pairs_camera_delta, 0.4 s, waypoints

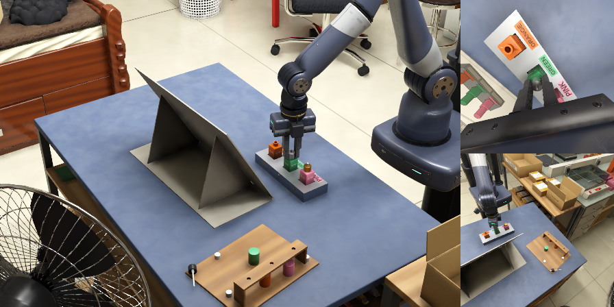R 163 -1 1869, 1 82 57, 97 -14 18, 19. Base. Camera 1150, -1 -82 -57

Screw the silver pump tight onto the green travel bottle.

position x=+0 y=-1 z=-1 rotation rx=+0.6 ry=+39.6 rz=+27.1 grip=-19 | base forward=+0 left=+0 turn_left=+0.0
